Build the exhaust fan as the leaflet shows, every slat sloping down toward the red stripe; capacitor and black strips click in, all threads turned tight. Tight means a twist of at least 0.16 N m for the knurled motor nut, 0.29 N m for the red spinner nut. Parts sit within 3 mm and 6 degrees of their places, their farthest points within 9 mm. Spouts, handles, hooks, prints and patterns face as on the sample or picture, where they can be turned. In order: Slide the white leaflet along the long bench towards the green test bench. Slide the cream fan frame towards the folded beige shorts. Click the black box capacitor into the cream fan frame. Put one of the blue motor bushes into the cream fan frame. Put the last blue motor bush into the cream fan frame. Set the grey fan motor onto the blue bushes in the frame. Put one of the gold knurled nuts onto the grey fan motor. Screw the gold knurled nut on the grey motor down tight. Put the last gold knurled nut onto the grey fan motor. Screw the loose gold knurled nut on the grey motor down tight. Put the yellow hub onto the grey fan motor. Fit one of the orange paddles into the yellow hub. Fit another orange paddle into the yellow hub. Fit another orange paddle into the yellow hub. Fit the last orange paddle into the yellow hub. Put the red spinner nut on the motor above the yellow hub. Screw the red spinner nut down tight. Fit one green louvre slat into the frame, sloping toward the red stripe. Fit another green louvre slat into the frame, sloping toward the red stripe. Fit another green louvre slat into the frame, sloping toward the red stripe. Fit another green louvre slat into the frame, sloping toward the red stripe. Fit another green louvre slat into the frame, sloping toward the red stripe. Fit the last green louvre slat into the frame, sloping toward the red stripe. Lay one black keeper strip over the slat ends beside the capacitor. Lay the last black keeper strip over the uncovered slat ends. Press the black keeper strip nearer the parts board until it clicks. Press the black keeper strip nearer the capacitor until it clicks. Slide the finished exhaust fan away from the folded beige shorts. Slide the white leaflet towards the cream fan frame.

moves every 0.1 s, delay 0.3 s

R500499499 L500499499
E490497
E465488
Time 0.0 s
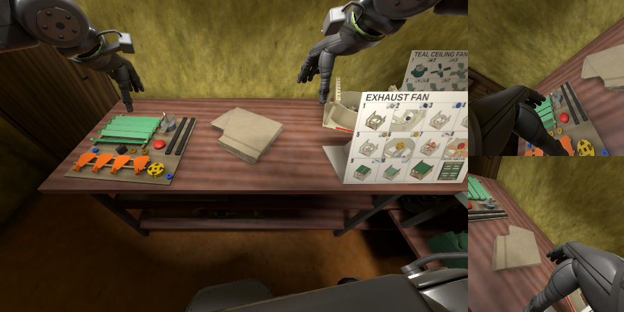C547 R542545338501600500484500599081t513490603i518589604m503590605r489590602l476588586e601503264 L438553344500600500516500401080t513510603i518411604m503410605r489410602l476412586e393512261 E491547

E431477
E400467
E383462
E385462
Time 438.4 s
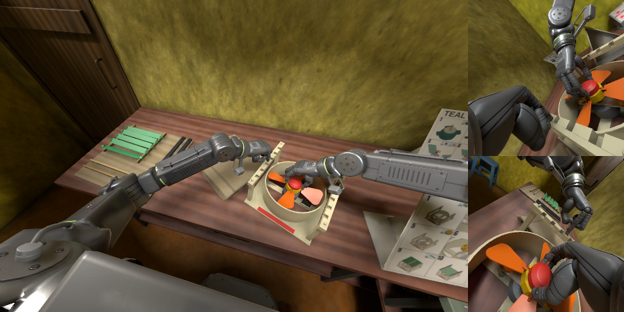C549 R555631329497600501418497557040t513513604i521565605m505565605r492534553l482533548e614552265 L529620347541590516416544468000t517463568i514458605m505464563r492466555l481467550e425603303 E514549

R499500500501537501500r500500498l500501498
R500500500501538501500
R500500501501538500500
R500500501501537500500t510547477m498474490r500501498l500501499 Li500505498
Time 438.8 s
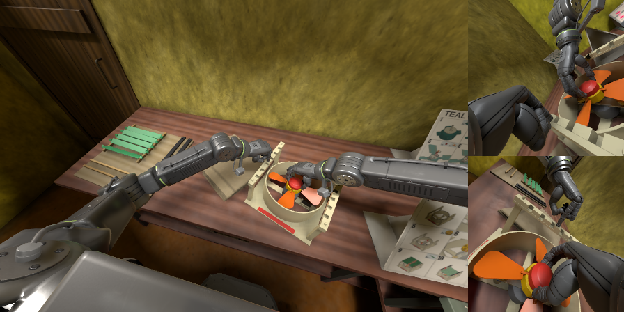C549 R555631329499600501441498581039t511513604i521564605m506566605r492533551l482533545e615551263 L529620346541590515416544468000t517463568i514457605m505464563r492466555l481467550e425603302 E514549

R500500501500537500500e493514510
R501500500500537500500
R500500500500537500500e485506520
R500500500500537500500t510547477r499501499
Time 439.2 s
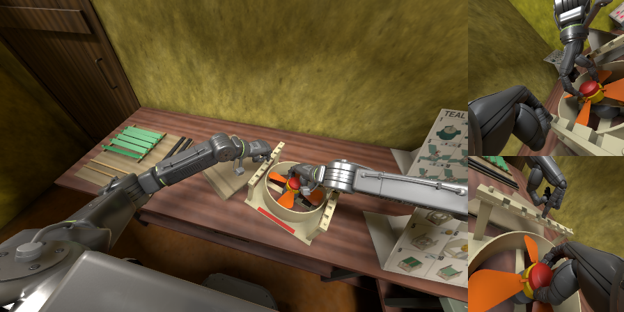C549 R555630329500600503479497598039t509513604i521564605m506566605r492534549l482534543e616560262 L529620347541590516416544468000t517463568i514457605m505464563r492466555l481467550e425603303 E514549

R500500500500537500500e481497525
R501500499500532500500e479493525
R501500499500525499500
R500500500500495500500t516547477m499472489r500501500e503502496
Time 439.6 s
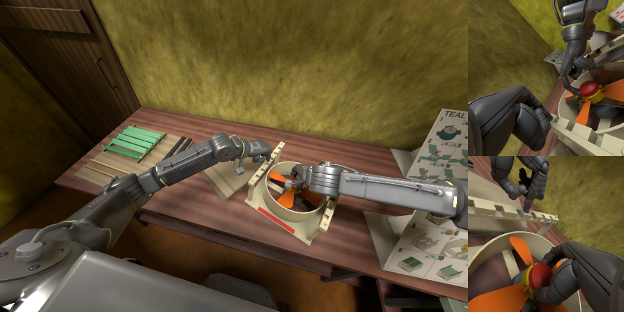C549 R555630329500600503514497599039t509514604i521564605m505566605r492534548l482535543e612563267 L529620346541590515416544468000t517463568i514457605m505464563r492466555l481467550e425603303 E514549

hold
hold
Rt516547476
hold
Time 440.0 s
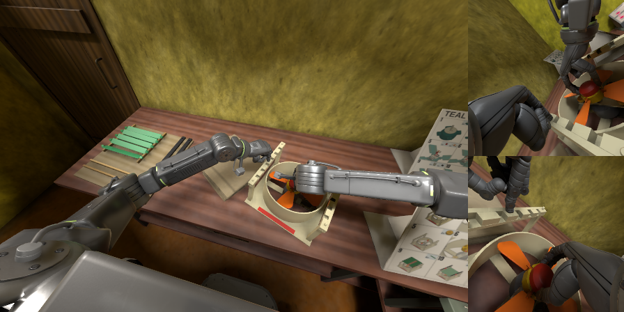C549 R555630329501600504545496589038t505514604i522563605m506567605r491535547l482535543e607562273 L530620346541590515416544468000t517463568i514457605m505464563r492466555l481467550e426603302 E514549

Rt511536488i496482496m499481494
Rt503512499i499495499m500494499
R500500500500502500500t499500500i501500500m500501500
Rt500499500i501501500m500501500
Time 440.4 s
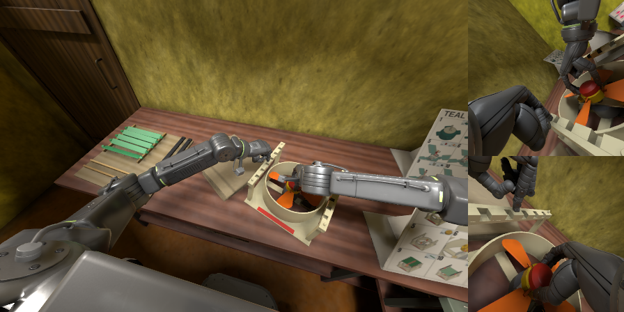C549 R555631329500600503533497594039t510513604i521564605m505566605r491536547l482535543e609563270 L529620347541590516416544468000t517463568i514457605m505464563r492466555l481467550e425603302 E514549

Rt501499500i500502500m500502500
Rt501499500i500502500m500502500
Rt502495499i499506500m500506500r500500501l500500501
Rt503491499i499511500m500510500l500499503
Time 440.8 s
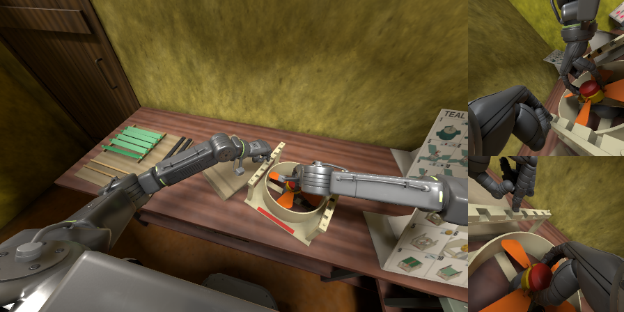C549 R555630329500600503534497594045t508510604i522566605m505568605r491536547l482535543e609563270 L529620347541590516416544468000t517463568i514457605m505464563r492466555l481467550e425603302 E514549

Rt503492500i499510500m500510500r500498505
Rt502496501i499504500m500504500r500499503l501499504
Rt501500501i499499500m500499500r500498504l500500503
Rm500497500
Rm500497500r500499503l500500501
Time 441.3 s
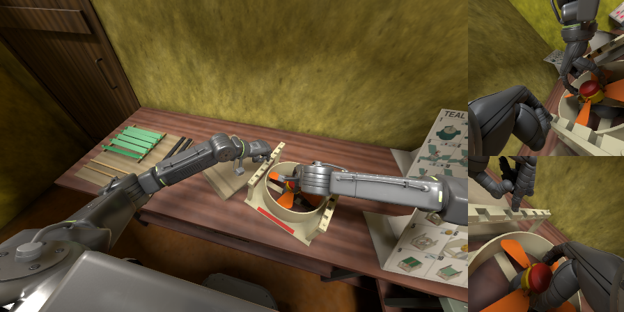C549 R555631329500600503534497594059t511504604i521574606m505576606r491536548l482534545e609563270 L529620347541590516416544468000t517463568i514457605m505464563r492466555l481467550e425603302 E514549

R499495500t501501500l500500501
R499488500500499500500e500490501
R497484498499493499500r500501501e504484498
R494485494499483497500l501499501e507483494
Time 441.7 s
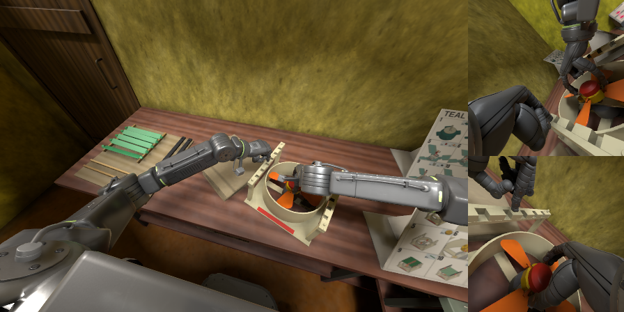C549 R555631329500600503534497594061t512502605i520575605m505577606r491533553l481534548e609563270 L529620347541590516416544468000t517463568i514457605m505464563r492466555l481467550e425603302 E514549

R491489489498473496500e508484491 Li500504498
R489494487499467495500e509487489
R488497486499465495500e510489488
R488499485500464495500e508490488
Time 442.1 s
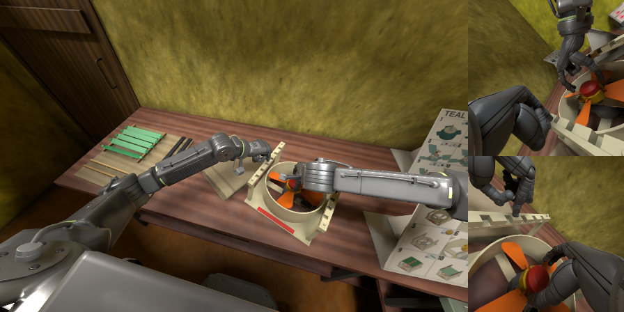C549 R554627329501600503531497595060t513503605i520575605m505576606r492534555l481534549e610559270 L529620347541590516416544468000t517463568i514458605m505464563r492466555l481467550e425603303 E514549

R488500485500464495500
R488500485501464495500
R488500485502464495500
R488500485502464495500
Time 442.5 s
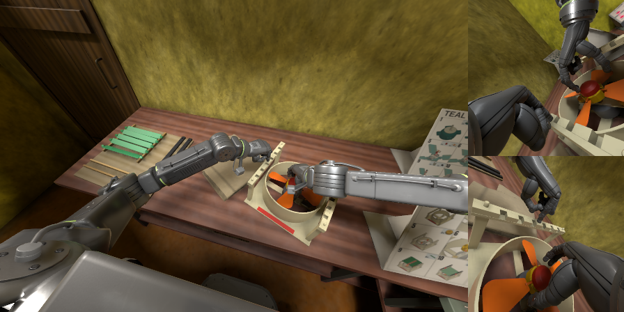C549 R551625324506600503490498599060t513503605i520575605m505575606r492534555l482533550e613555266 L529620347541590516416544468000t517463568i514458605m505464563r492466555l481467550e425603303 E514549

R488504485502466495500e502488497 Li500503498
R490512486502469496500e499490501
R492518490502476497500e497499504
R495522495
